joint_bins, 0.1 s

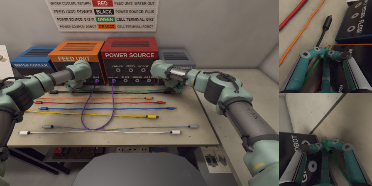R joints 81 15 -94 63 91 -129 -16, 660 -256 35, 23 -67 -70, -23 66 -71, 10, tips 0 -10 144, 14 6 146, -12 5 145. L joints 81 36 -94 68 77 -110 -37, 660 440 34, 26 66 -70, 25 66 71, 4, tips 0 6 143, 12 -3 146, -12 -4 145. Torso joints 340. Base. Head 0 45. Camera 109 1 528, 71 0 -71, 0 -100 0

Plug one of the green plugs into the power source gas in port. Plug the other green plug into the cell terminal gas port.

128 128 128 128 128 128 128 0 128 128 128 128 128 128 128 128 128 128 128 128 128 128 128 128 0 128 128 128 128 128 128 128 128 128 128 128 128 128 128 128
